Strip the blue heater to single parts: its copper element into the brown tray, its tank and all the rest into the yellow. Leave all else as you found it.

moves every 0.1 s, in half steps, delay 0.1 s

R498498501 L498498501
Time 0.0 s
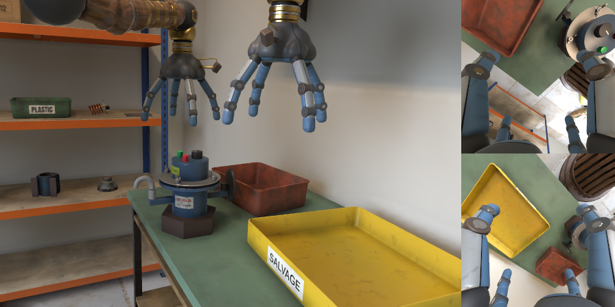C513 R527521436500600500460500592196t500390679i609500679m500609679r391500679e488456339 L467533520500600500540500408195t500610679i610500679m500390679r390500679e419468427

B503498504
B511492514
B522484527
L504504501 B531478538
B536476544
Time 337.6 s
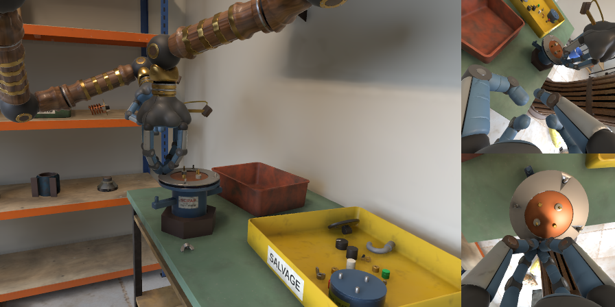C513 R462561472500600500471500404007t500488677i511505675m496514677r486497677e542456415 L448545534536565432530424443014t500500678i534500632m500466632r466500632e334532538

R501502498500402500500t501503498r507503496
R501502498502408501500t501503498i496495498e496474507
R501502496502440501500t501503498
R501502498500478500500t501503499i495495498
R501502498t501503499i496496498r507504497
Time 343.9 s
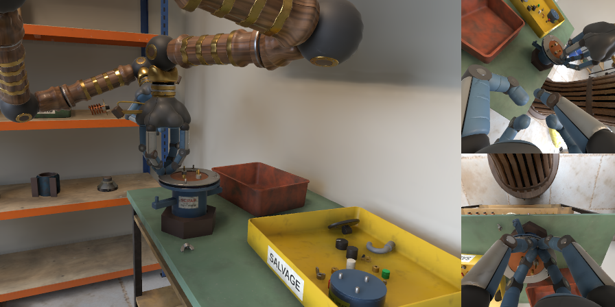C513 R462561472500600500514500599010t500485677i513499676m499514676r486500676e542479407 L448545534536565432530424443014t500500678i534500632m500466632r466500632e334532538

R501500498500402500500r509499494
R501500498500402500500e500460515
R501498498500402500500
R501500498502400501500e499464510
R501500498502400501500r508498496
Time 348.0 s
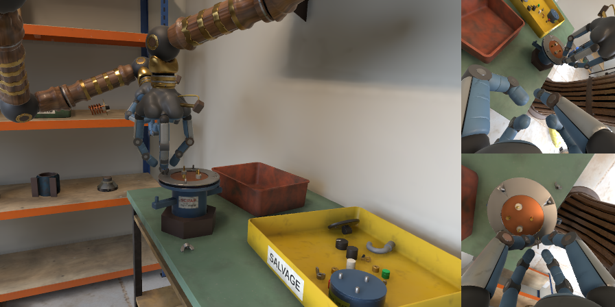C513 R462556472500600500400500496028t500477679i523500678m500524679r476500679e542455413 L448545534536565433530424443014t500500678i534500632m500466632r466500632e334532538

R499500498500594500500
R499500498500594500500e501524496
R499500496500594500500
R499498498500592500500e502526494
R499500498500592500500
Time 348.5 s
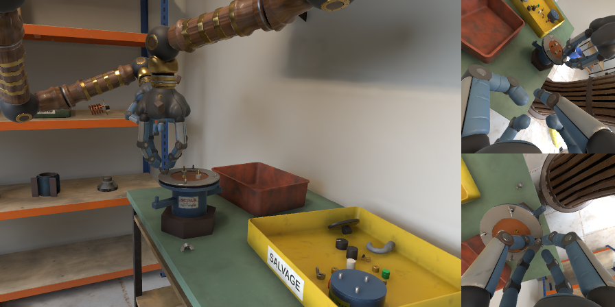C513 R462556472500600500435500576028t500477679i523500678m500524679r477500679e543461412 L448545534536565433530424443014t500500678i534500632m500466632r466500632e334532538

R501500498500594500500e502526492
R501498496500594500500
R499498498500594500500e500530494
R499500498500596500500
R499500498500596500500e500530492
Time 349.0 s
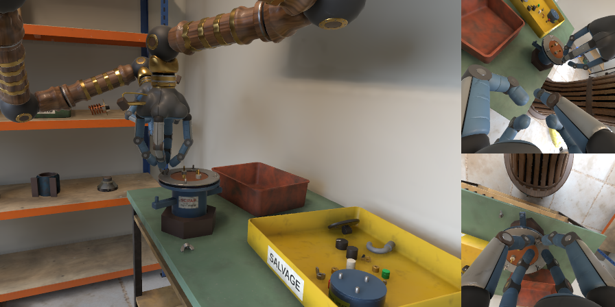C513 R462556472500600500519500598028t500477679i523500678m500524679r477500679e543470410 L448545534536565433530424443014t500500678i534500632m500466632r466500632e334532538

R501498496500598500500
R499500496501598498500e498534493
R499500496501598498500e498532493
R499502498500590500500
R499510498500556500500
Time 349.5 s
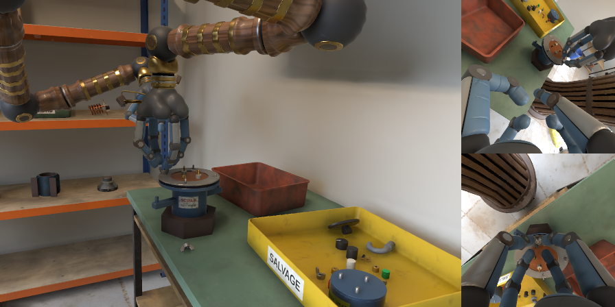C513 R462556472500600500590500544028t500477679i523500678m500524679r477500679e543479407 L448545534536565433530424443014t500500678i534500632m500466632r466500632e334532538

R499520498500524500500
R499522498
R501518498e501504498
R501510498
R499502496
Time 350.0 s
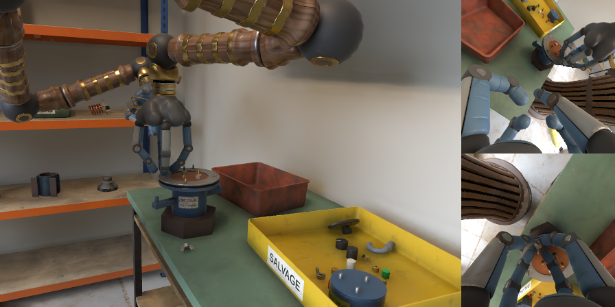C513 R462561473500600500596501527028t500477679i523500678m500524679r477500679e542482407 L448545534536565432530424443014t500500678i534500632m500466632r466500632e334532538

hold
hold
hold
Rm500499500r501500500
R501498498502498499500t500505500i496500500m500495500r505500500
hold
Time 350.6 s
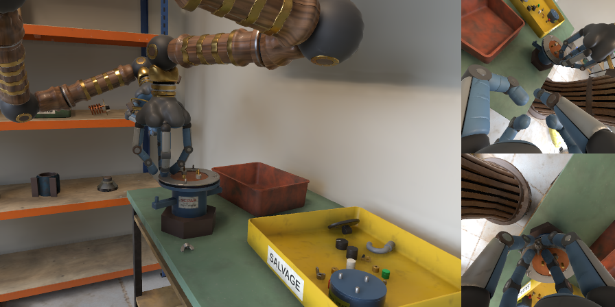C513 R462561472500600500596500527026t500477679i523500678m500523679r478500679e542482407 L448545534536565432530424443014t500500678i534500632m500466632r466500632e334532538

R501498498500498500500m500494500r506500500
R499498498500494500500t500504500i496500500m500495499
R499498498500482500500t500501500i498500500m500499499r501500499
R499500498500464500500t500503498i495500498m500495497r505500497
R501500498500438500500t500506496i491500495m500490495r511500494e502474509
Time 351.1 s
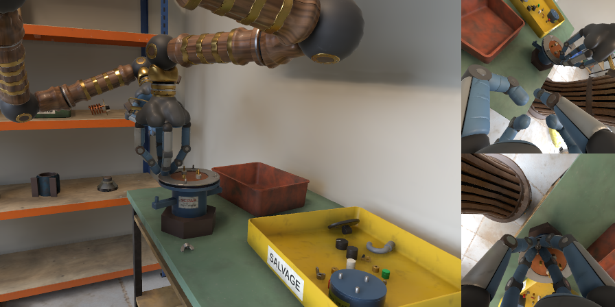C513 R462561473500600500591500542014t500483678i518500678m500517678r483499678e542480407 L448545534536565432530424443014t500500678i534500632m500466632r466500632e334532538

R501498498500416500500t500510495i486500492m500485493r516501492
R499498498500406500500e502458513
R499498498500404500500i491499495m499489494
R499498498500404500500e501460513
R499500498500404500500i492498496
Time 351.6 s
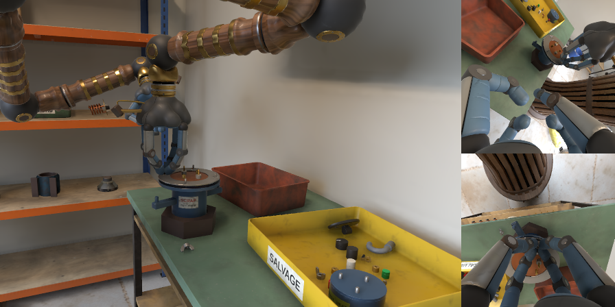C513 R462561473500600500528500596007t500486677i514501676m500513677r486498678e543470410 L448546534536565432530424443014t500500678i534500632m500466632r466500632e334532538

R499500498500404500500e499464512
R499498498500404500500
R499500498500404500500
R499500496500404500500e497468510
R499500496500404500500
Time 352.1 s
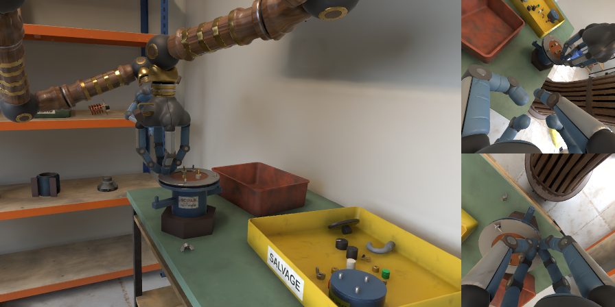C513 R462561473500600501441500581007t500486677i514501676m500512677r486498678e542460413 L448545534536565432530424443014t500500678i534500632m500466632r466500632e334532538

R501500498500404500500i492497496m498489494r513503493
R501500498500404500500e495468511
R499500496500404500500
R499500498501404498500
R501500498501404498500e492472512
